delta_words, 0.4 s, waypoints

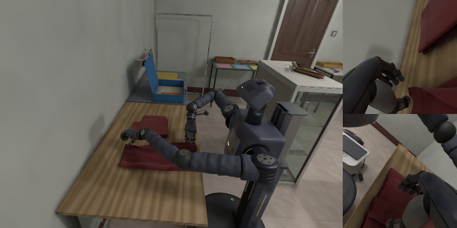R 167 748 965, -2 98 -19, -5 -19 -98, 68, tips 15 6 124, 21 88 125, 4 88 125, -12 89 121, -28 90 109. L -258 769 957, -53 85 0, 48 31 -82, 32, tips 15 -24 124, 21 -70 125, 4 -70 125, -12 -71 121, -27 -72 109. Base. Camera 1607, 2 50 87, 100 -4 0

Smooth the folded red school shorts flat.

R left 57 up 8 near 28 tipaway 18 ccw 1 tipright 1 close 1t500500500i500500499r500500500l500500500 L right 22 up 43 near 16 tipaway 2 ccw 5 tipright 6 close 1t500501500i500500500m500499500r500500500l500500500 B500500500
